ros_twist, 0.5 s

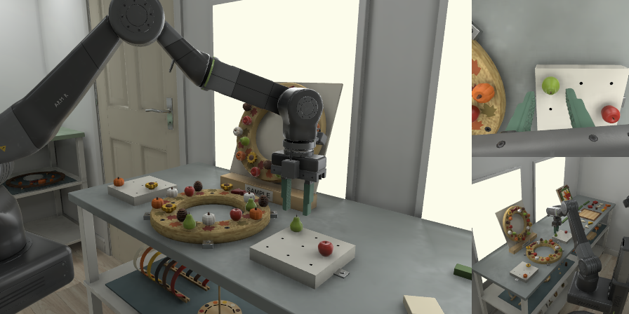R 450 -527 86, 0 0 -100, -15 -99 0, 40. Base. Camera -280 -783 384, 85 48 -23, 49 -87 0

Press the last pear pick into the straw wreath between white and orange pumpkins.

twist: {linear: {x: 0.001, y: -0.003, z: -0.072}, angular: {x: 0.00, y: 0.00, z: 0.00}}
gripper: {position: 0.040}
cmd_vel: {linear: {x: 0.000, y: 0.000}, angular: {z: 0.000}}
